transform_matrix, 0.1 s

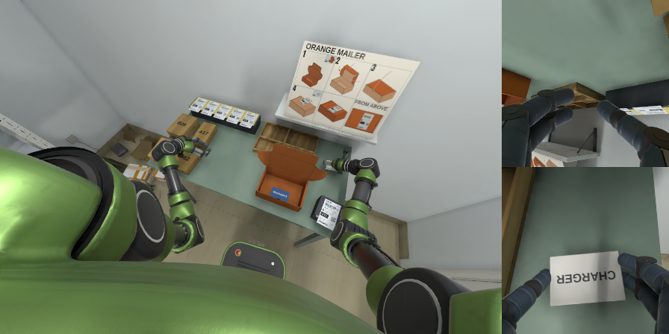R 700 -299 866, 54 1 -84, 3 -100 1, 69, tips 0 -43 145, 12 43 147, -12 43 147. L 553 390 963, 47 -58 -67, 78 63 0, 24, tips 0 21 145, 12 -20 146, -12 -20 146. Base. Camera 99 18 1680, 49 14 -86, 27 -96 0
right matrix: 0.838 0.030 0.545 0.700 0.029 -1.000 0.012 -0.299 0.545 0.006 -0.839 0.866; gripper: 0.069; thumb: 0.000 -0.043 0.145; index: 0.012 0.043 0.147; middle: -0.012 0.043 0.147
left matrix: -0.422 0.777 0.468 0.553 0.520 0.630 -0.578 0.390 -0.743 -0.001 -0.669 0.963; gripper: 0.024; thumb: 0.000 0.021 0.145; index: 0.012 -0.020 0.146; middle: -0.012 -0.020 0.146
base: 0.000 0.000 0.000

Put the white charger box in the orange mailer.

right matrix: 0.838 0.030 0.544 0.687 0.029 -1.000 0.012 -0.300 0.544 0.006 -0.839 0.889; gripper: 0.054; thumb: 0.000 -0.020 0.141; index: 0.012 0.024 0.144; middle: -0.012 0.022 0.144
left matrix: -0.422 0.777 0.468 0.552 0.518 0.630 -0.578 0.390 -0.744 -0.002 -0.668 0.963; thumb: 0.000 0.022 0.145; index: 0.012 -0.021 0.146; middle: -0.012 -0.021 0.146
